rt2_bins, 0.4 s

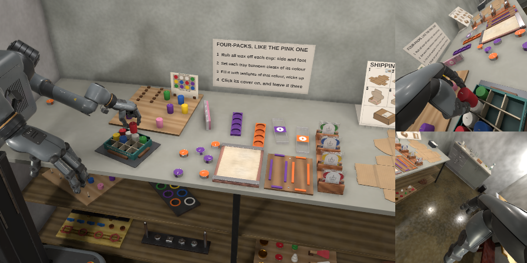R 494 -341 1317, 0 0 -100, 100 0 0, 96, tips 17 -13 122, 29 106 123, 6 107 125, -18 107 121. L 354 420 926, 11 6 -99, -81 -58 -12, 17, tips 16 -23 123, 25 -67 125, 6 -45 63, -14 -42 56. Base. Camera 935 -901 1883, -17 79 -58, 98 19 -3

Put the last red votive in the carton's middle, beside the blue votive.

0 128 128 128 128 128 128 0 128 128 128 128 128 128 128 128 128 128 128 128 119 109 115 128 128 123 252 128 128 128 128 128 128 128 128 128 128 128 128 128 128 128
